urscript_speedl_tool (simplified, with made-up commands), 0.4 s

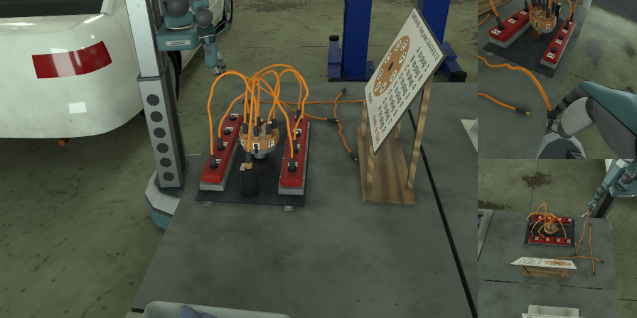R -115 671 1685, 39 87 30, -30 43 -85, 3, tips 17 33 124, 16 58 125, 6 45 63. Base. Camera 1660, -4 55 84, 100 7 0

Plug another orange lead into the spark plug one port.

speedl(in_tool([-0.051, 0.182, -0.107, -0.39, 0.66, 0.41]), a=5)
rq_move(255)
set_thumb([-0.005, 0.001, -0.001])
set_index([0.000, 0.000, 0.000])
set_middle([0.000, 0.000, 0.000])
set_base([0.000, 0.000, 0.000])
